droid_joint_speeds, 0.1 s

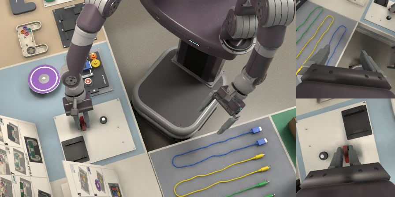R joints -3 58 7 78 51 28 87, 609 -76 18, 28 38 -88, 80 -60 0, 23. L joints 43 -4 47 131 119 39 1, 342 285 105, 65 -14 -74, -28 -96 -7, 94. Torso joints 690. Base. Camera 938 395 1521, -34 -21 -92, -61 79 4

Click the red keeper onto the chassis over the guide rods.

[-0.01, 0.04, -0.05, -0.02, -0.13, 0.04, 0.15, 1.00, 0.00, 0.00, 0.00, 0.00, 0.00, 0.00, 0.00, 0.00, 0.000, 0.000, 0.000, 0.00]
